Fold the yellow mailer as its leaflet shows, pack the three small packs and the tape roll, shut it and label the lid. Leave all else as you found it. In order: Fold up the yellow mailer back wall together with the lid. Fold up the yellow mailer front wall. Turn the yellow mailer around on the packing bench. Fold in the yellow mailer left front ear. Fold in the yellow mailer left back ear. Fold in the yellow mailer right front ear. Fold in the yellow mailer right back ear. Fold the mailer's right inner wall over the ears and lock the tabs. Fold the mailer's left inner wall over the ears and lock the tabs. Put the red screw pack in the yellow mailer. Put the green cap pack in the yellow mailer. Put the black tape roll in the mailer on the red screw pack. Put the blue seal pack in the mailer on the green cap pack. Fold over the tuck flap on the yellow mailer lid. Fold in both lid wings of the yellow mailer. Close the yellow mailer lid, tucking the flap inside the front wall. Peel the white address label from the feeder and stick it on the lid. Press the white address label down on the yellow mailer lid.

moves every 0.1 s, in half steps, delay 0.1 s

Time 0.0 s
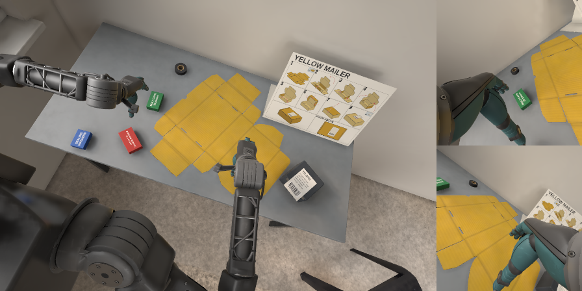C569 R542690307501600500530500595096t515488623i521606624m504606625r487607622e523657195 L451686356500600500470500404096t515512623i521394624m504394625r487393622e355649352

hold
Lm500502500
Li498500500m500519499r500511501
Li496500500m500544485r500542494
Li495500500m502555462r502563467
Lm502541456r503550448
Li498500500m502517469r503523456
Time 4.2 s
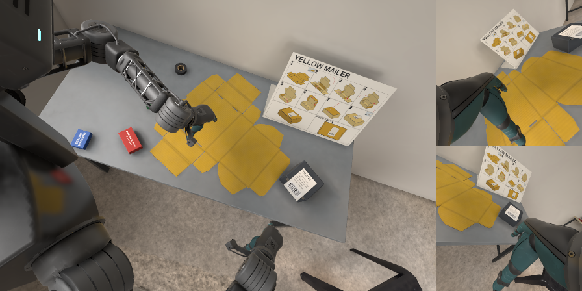C569 R556692243501600500575500567071t515488623i515605624m506544575r490540566e480656159 L509687334499600502419500442071t515512623i515395624m506456575r490460566e427648384

R490542561506446497500i500489501 L501546520517554511500t500489501i500511501
R491542563506444497500t500511500i500487497 L499546518519556509500t500489500i500513497
R491542560506444497500t500509495i500487488 L501546517519556506500t500492496i500511491e478484521
R490540558506446497500t500511489i500486483 L501546517520556505500t500490491i501514483e478484521
R490542558507446498500t500512483i500493488 L499546518520556502500t500488483e480484519
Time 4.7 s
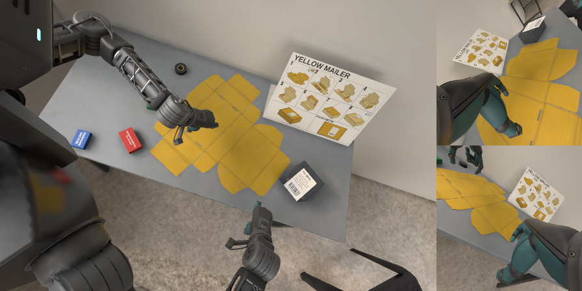C569 R554703259502600505534495594039t515508620i516581614m506544575r490540566e493650162 L509699339496598521401499488041t516493621i516418616m506456575r490460566e421645389

R491542560507446498500t500506490i500497494 L498548517518554501500t501491486i500503493
R492542558506446500500t500504493 L498546517520554499500t500496492i500500498
R492542558506446500500t500503500i501497499m500500499r500500499 L496548519520554496500t499499500i500501499
R491542560507446501500t500501498i500500499r500500499 L495548517520556494500t499496501i500506498m500500498r500500498
R490542561507444501500t500504498i500496498 L494548519520556494500t500499499i500501500m500500499r499500500
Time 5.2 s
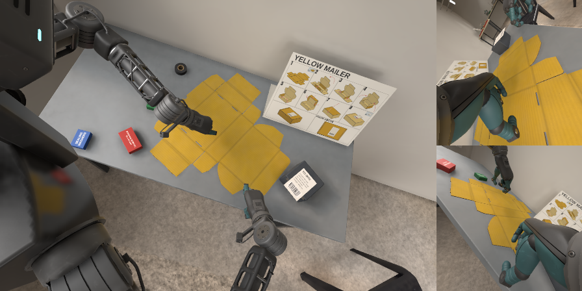C569 R552714274499599510486490598029t516516609i516577608m506544574r490540566e507657175 L509712344513592537407498537029t515484609i516424607m506456574r490460565e415643393

R491540563506444503500t500500498i499501500r500500501 L495548520518554492500i500499500r500500501
R492536558504448501500i500502500m500500501 L498544520515550490500m500500501r500500501e482486513
R496522537503466500500 L498528514510534493500
R498510514i500501500 Li500499500
R500502497
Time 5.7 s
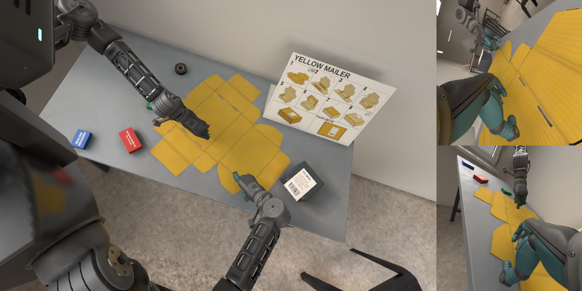C569 R550721286493599513452486587029t516517607i516578607m506544575r490540566e512667192 L509720348531586540425497566029t516484607i516423607m506456574r490460566e411641396

hold
hold
hold
hold
R500500500 L500498500
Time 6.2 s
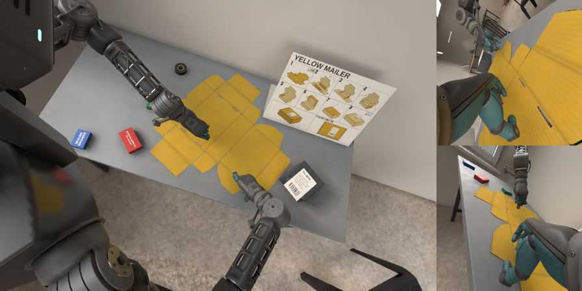C569 R550721286493599512453486587029t516517607i516578607m506544575r490540566e512667192 L509720348531587539425497566029t516484607i516422607m506456574r490460566e411641396

hold
L500500503
hold
hold
R500508503 L499518501
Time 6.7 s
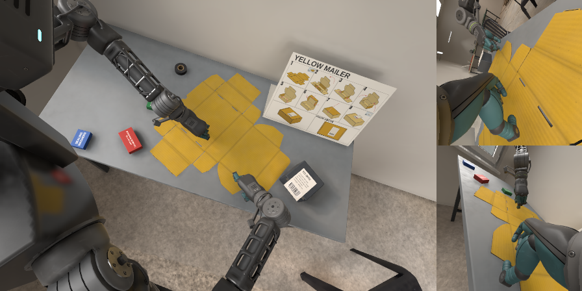C569 R550721286493599512453486587029t516517607i516578607m506544575r490540566e512667192 L509720348531587539425497566029t516484607i516422607m506456574r490460566e411640396

R500518506 L497536503
R502524507 L496546504
R500524506 L497542503
L500528503
R500506500
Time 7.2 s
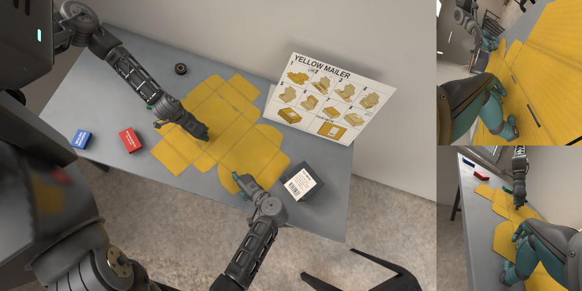C569 R550726288493599512453486587029t516517607i516578607m506544575r490540566e512669194 L509727349532586539425498566029t515483607i516423606m506456574r490460566e411645394

hold
Li500499502
Lt502501500i499498503
R501502499t500499500 L496522502
R501504499
Lt503501500i499497504
hold
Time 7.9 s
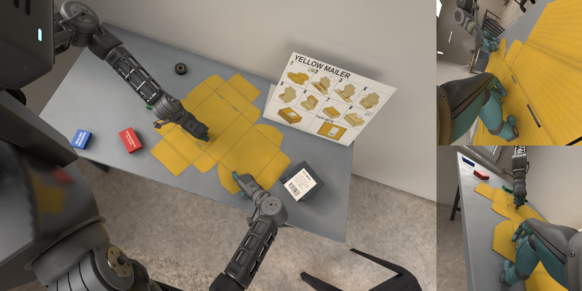C569 R550726288494599512453486587029t516517607i516578607m506544575r490540566e512670194 L509727349532586539425498566029t515484607i516424606m506456574r490460566e411645394

hold
R495502506 L496526502i499496504
R491500513 Lt504501500
R487500518t500499500 L494528503i499495504
R488500516 Li499494505
R490502510
